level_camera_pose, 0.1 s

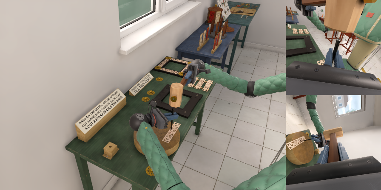R 232 629 1037, -47 -5 -88, 2 -100 5, 30. L 160 747 882, 90 16 41, 42 1 -91, 8. Base. Camera 1688, 0 57 82, 100 1 0
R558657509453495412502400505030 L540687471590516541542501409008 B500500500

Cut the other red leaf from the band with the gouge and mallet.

R558657509453493412503400506020 L540688470595516525526500403000
